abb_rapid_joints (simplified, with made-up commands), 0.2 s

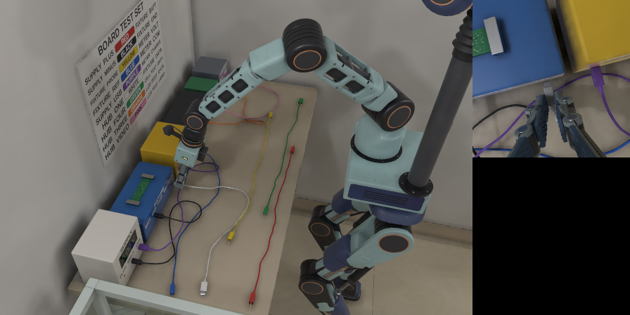R joints -37 45 -24 98 25 28 -1, 592 174 60, 26 1 -97, 2 -100 0, 12. Torso joints 359. Base. Camera 165 1074 1074, 19 -70 -68, -96 -27 0
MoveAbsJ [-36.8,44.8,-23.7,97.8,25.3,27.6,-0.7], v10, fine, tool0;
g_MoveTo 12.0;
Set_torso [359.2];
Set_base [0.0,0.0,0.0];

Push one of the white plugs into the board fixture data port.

MoveAbsJ [-36.9,45.1,-24.0,97.3,25.7,27.7,-0.9], v20, fine, tool0;
g_MoveTo 0.1;
Set_torso [358.2];
Set_base [-0.1,0.0,0.0];
